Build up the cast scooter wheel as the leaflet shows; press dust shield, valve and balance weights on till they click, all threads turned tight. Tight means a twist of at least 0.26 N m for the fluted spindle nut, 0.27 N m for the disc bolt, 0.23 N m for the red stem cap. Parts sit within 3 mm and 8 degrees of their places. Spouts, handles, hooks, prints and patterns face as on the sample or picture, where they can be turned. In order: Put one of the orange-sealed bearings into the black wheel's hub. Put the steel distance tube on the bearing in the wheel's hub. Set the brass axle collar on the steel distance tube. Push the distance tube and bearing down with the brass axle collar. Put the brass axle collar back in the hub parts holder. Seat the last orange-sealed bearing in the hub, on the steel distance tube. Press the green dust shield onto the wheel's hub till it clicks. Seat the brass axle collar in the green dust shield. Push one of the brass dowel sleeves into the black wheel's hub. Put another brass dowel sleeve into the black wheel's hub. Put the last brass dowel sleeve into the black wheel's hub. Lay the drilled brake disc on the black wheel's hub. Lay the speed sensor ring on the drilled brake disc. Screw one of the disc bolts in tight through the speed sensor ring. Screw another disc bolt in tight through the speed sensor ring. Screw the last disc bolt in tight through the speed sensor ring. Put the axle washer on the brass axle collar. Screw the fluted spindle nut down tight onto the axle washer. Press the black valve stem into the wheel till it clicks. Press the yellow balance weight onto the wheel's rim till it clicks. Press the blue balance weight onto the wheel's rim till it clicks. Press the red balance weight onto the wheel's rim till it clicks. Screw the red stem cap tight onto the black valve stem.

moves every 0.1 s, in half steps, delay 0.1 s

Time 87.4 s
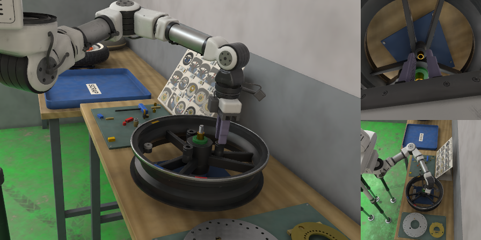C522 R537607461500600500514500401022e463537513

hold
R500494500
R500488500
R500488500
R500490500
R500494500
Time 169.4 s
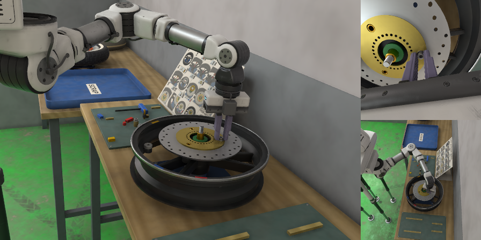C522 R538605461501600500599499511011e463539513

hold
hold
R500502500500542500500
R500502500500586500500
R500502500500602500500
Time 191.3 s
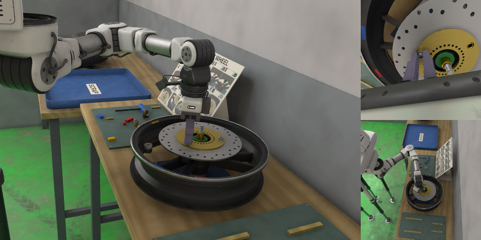C522 R515604452500600500530500595010e454554519

R502500501501564498500
R502500501500526500500
R502500501500504500500
R502500501501486498500e500504500
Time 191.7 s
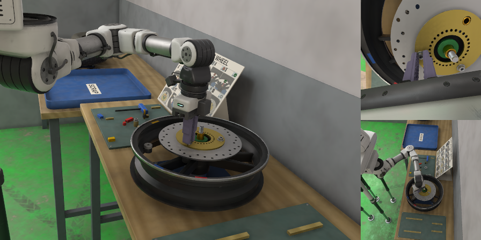C522 R515604453500600500556500583021e454555519

R500500500500450500500
R498500499500414500500
R498500499500398500500
R501500498500394500500
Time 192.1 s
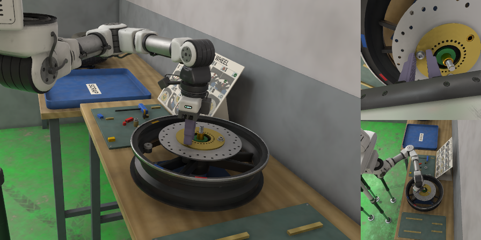C522 R515604452501600500505500600021e454553519

R501500498500394500500e503494499
R501500498500394500500
R500500500498394499500
R500500500498394499500
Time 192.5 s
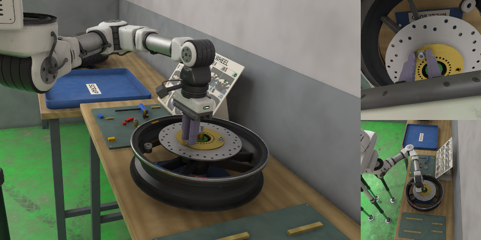C522 R515604452501600500432500573021e454551519

R500500500500394500500
R501500498500394500500
R501500498500396500500
R502500501500396500500e500494500
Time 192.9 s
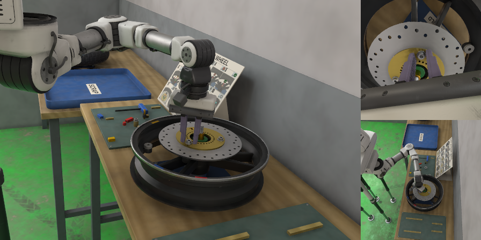C522 R515604452501600501400501502021e454548519

R502500501498394499500
R502500501498394499500
R500500500500394500500
R500500500500394500500
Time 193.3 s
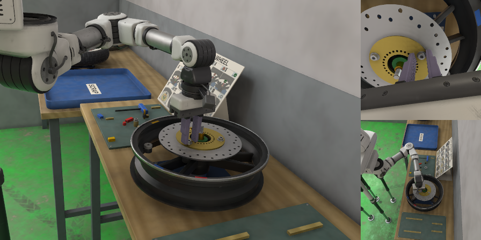C522 R516604452501600500429501430021e454545519

R502500501500394500500
R501500503500394500500
R499500502500394500500e496488500
R499500502500394500500
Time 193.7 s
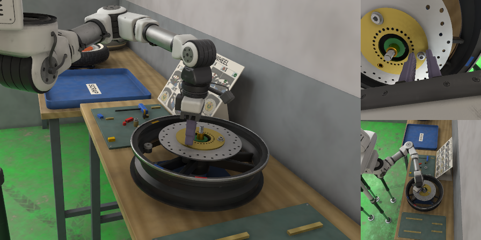C522 R516604452501600500501500400021e453542518

R500500500500396500500
R500500500500396500500
R498500499500394500500
R499500502500394500500
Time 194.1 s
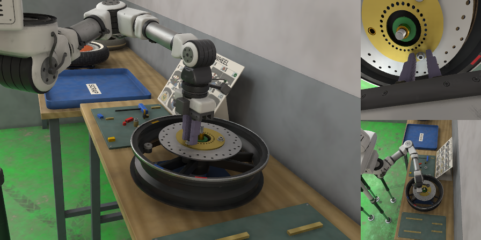C522 R516604453500600500572500430021e453537518

R499500502500394500500e494484500
R499500502500402500479
R498500499500436500500
R499500497500474500500
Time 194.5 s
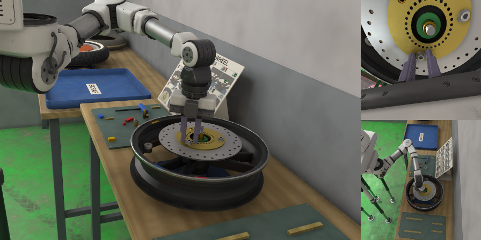C522 R515604453500600500599500490021e452533517

R500500500
hold
hold
hold
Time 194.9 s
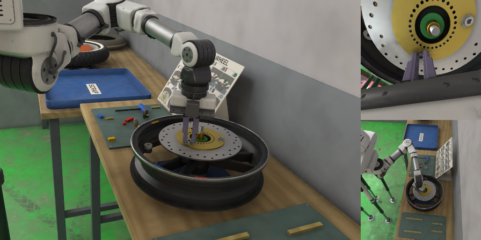C522 R515604453500600500600500492010e452533517

hold
R502500501500544500500
R502500501500588500500
R502500501500604500500
R502500501500606500500
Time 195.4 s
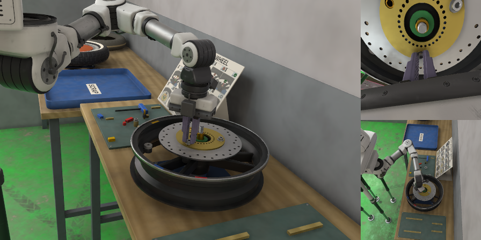C522 R515605453500600500583500444010e453536517

R502500501500608500500
R503500499500608500500
R503500499500606500500
R503500499500606500500e502526505
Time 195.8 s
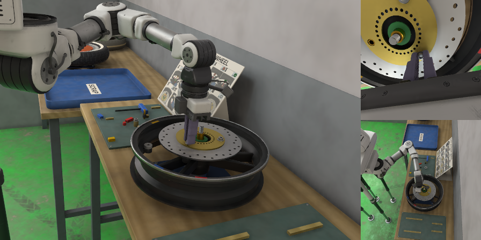C522 R515605452500600500517500401010e453540518

R502500501500606500500
R502500501498606499500
R500500500500608500500
R500500500500608500500
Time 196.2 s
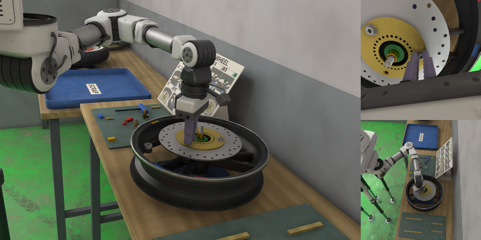C522 R515605452500600500440500420010e454545519

R500500500500606500500
R500500500500606500500
R500500500500606500500
R500500500500606500500
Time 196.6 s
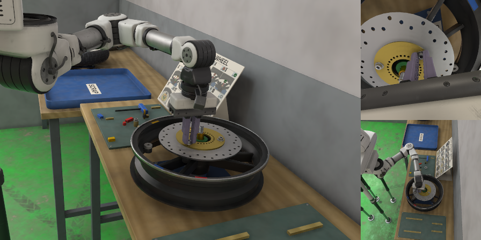C522 R515605452500600500401500487010e454548519

R500500500500606500500
R500500500500606500500
R500500500500606500500
R500500500500606500500
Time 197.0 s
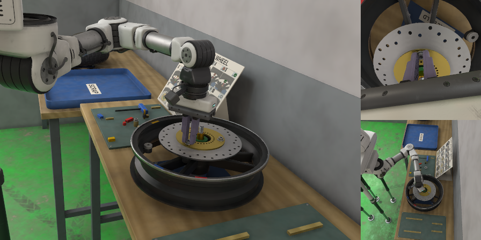C522 R515605452500600500422500562010e454551519

R501500503500608500500
R501500503500608500500e503518499
R501500503500606500500
R502500501500606500500
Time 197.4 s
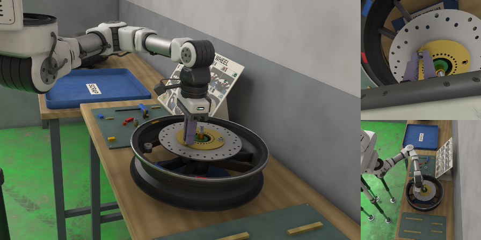C522 R515605452500600500491500600010e454554519

R502500501500606500500
R502500501500598500510
R502500501500564500500
R502500501500526500500
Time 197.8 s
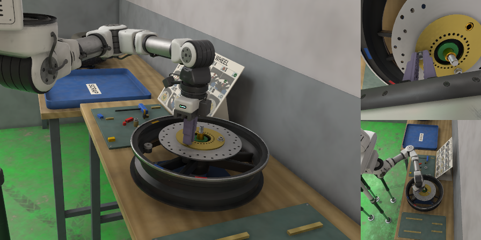C522 R515605452500600500554500584013e454555519

R502500501500502500500
R500500500500488500500
R498500499500452500500
R498500499500414500500
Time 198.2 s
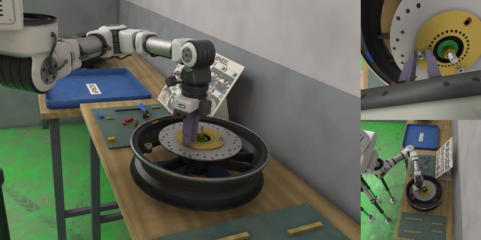C522 R515605452500600500549500587020e454555519

R498500499500396500500e501494498
R500500500500394500500
R501500498500394500500
R501500498500394500500
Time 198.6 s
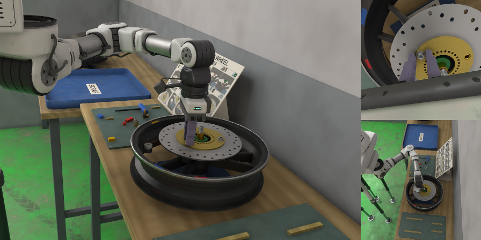C522 R515605452500600500465500594020e454553519

R501500498500396500500e499496502
R500500500500396500500
R500500500500394500500
R500500500500394500500
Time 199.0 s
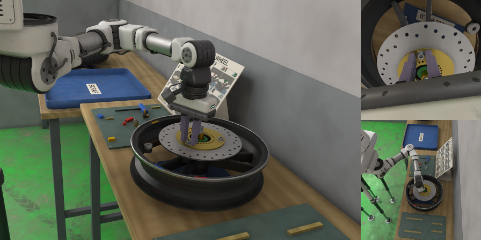C522 R515605452500600501409500541020e454550519

R503500499498394499500
R502500501498394499500
R502500501500394500500e497490501
R500500500500394500500
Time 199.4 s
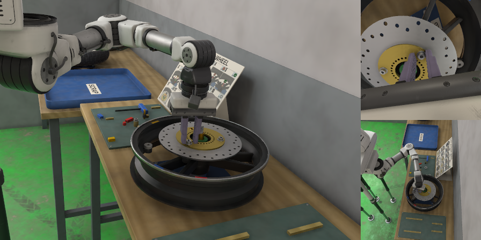C522 R515605452500600500407500463020e454548519

R500500500500394500500
R502500501500394500500
R502500501500394500500
R500500500500396500500e498488499
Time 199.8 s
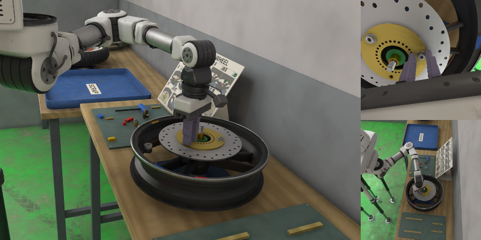C522 R516605452501600500462500408020e454544519

R499500502500396500500
R499500502500394500500
R499500502500394500500
R500500500500394500500e499484497
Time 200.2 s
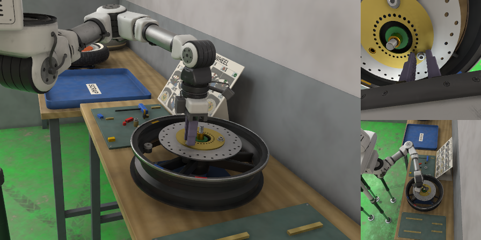C522 R516605453501600500539500408020e453540518

R500500500500394500500
R500500500500394500500
R497500501500394500500
R497500501500402500479
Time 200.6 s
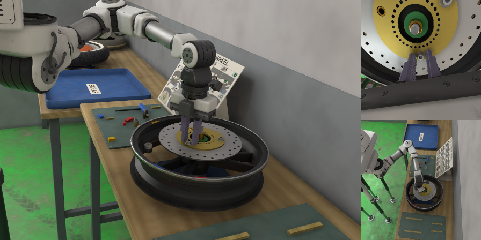C522 R515605453501600500593499464020e453535517

R500498500500438500500e499490497
R500500500500474500500
R500500500
hold
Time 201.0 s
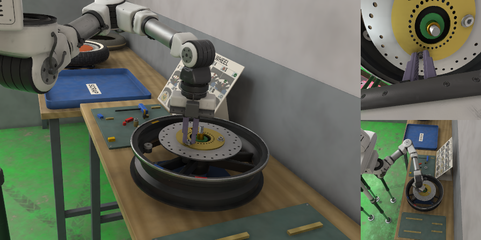C522 R515605453501600500600499493010e452534517

hold
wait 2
R502500501500544500500
R502500501500590500500
R503500499500606500500
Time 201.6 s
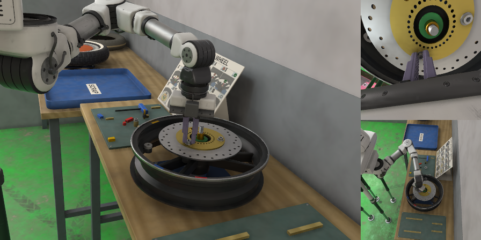C522 R515605453501600500595500470010e453536517

R503500499500606500500
R503500499500606500500
R503500499500606500500
R501500498500606500500
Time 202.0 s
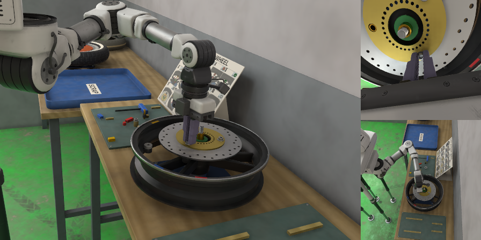C522 R516605452500600500545500411010e453540518

R501500498500606500500e502528505
R500500500500606500500
R500500500500606500500
R500500500500608500500
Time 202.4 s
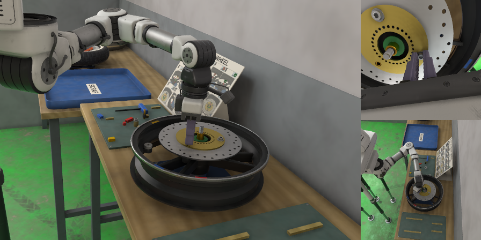C522 R516605452500600500467500406010e454545519

R500500500500608500500
R500500500500606500500
R500500500500606500500
R500500500500606500500
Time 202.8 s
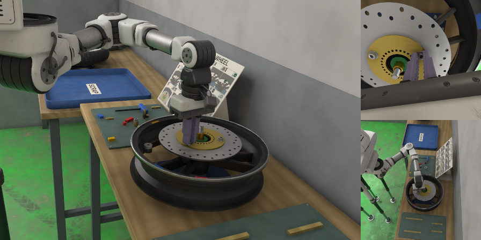C522 R515605452501600500409501459010e454548519

R500500500500606500500
R500500500500606500500
R499500502500606500500
R501500503500606500500
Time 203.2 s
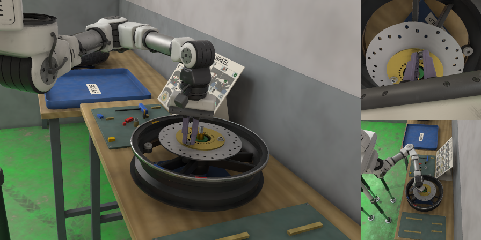C522 R515605452501600500407500537010e454550519

R501500503500608500500
R501500503500608500500
R501500503500606500500
R501500503501606498500
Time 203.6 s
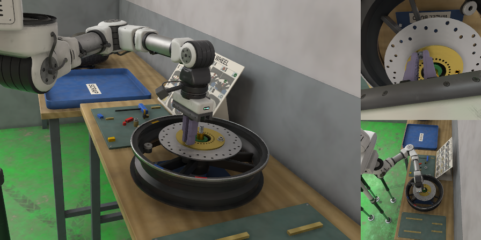C522 R515605452500600500462500593010e454553519

R502500501501606498500e503518499
R502500501500606500500
R504500501500600500510
R502500501500564500500
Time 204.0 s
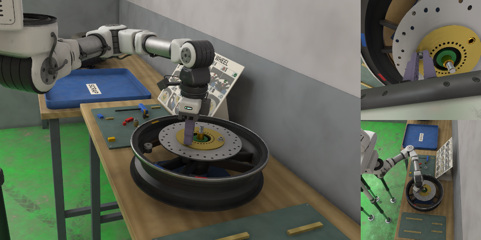C522 R515605452500600500540500592010e454556519

R502500501501524498500
R502500501500502500500
R500500500500488500500
R498500499500452500500
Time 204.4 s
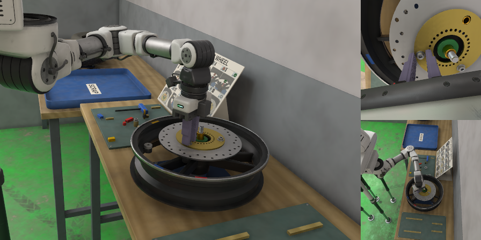C522 R515605453500600500555500583020e454556519

R498500499500414500500
R500500500500398500500
R501500498500394500500
R501500498500394500500e503496499
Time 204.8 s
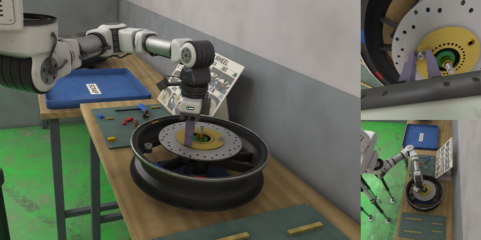C522 R515605452501600500496500600020e454553519

R501500498500394500500
R501500498498394499500
R500500500498394499500
R500500500500394500500
